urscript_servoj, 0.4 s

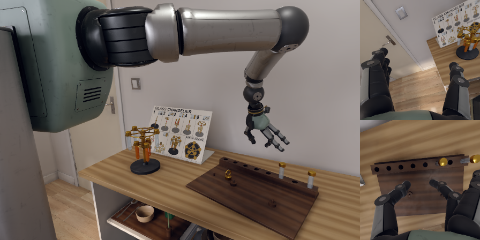R joints 101 67 -124 88 -54 -10 -132, 567 -534 999, 27 -17 -95, -47 -88 2, 40, tips 0 -29 145, 23 103 129, 0 28 147, -23 100 132. L joints -31 32 66 142 -68 -4 135, 424 410 1218, 89 -24 -38, -40 -81 -44, 126, tips 0 76 145, 23 -74 147, 0 -74 147, -23 -74 147. Torso joints 880. Base. Camera -352 -468 1345, 92 29 -26, 29 -96 -3
servoj([1.7569, 1.1706, -2.1630, 1.5344, -0.9500, -0.1738, -2.3030]) # right
rq_move(174) # right
set_thumb([0.000, -0.029, 0.145]) # right
set_index([0.023, 0.103, 0.129]) # right
set_middle([0.000, 0.028, 0.147]) # right
set_ring([-0.023, 0.100, 0.132]) # right
servoj([-0.5467, 0.5604, 1.1437, 2.4768, -1.1934, -0.0725, 2.3622]) # left
rq_move(0) # left
set_thumb([0.000, 0.076, 0.145]) # left
set_index([0.023, -0.074, 0.147]) # left
set_middle([0.000, -0.074, 0.147]) # left
set_ring([-0.023, -0.074, 0.147]) # left
set_torso([0.880])
set_base([0.000, 0.000, 0.0000])

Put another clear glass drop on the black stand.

servoj([1.6453, 1.1698, -2.1758, 1.2778, -0.7968, -0.0712, -2.4576]) # right
set_thumb([0.000, -0.030, 0.145]) # right
set_ring([-0.023, 0.103, 0.129]) # right
